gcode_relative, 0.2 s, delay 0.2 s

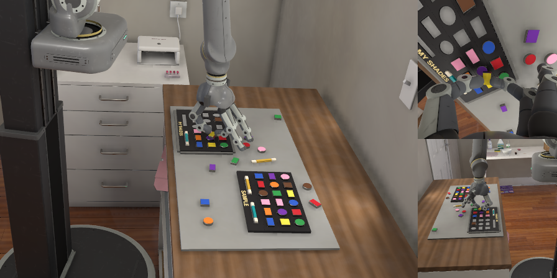R 455 50 42, 4 -2 -100, 94 -34 4, 10, tips 0 -19 158, 30 109 169, 0 15 160, -30 110 169. Base. Camera 517 -1406 899, -4 86 -52, 99 10 8

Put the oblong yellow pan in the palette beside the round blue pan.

G91 G1 X4.6 Y33.1 Z-4.1 A0.5 B0.0 C10.5 S0.0
